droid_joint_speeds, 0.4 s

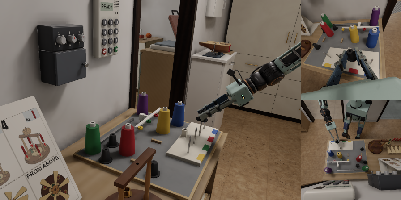R joints -107 -57 -129 123 -132 -13 -134, 519 -40 129, 54 55 -63, 72 -70 0, 29. Torso joints 369. Base. Camera 4 717 499, 69 -63 -35, -65 -76 8

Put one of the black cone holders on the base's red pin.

[-0.01, -0.29, -0.04, -0.07, -0.07, 0.14, -0.14, 0.87, 0.000, 0.000, 0.000, 0.000]
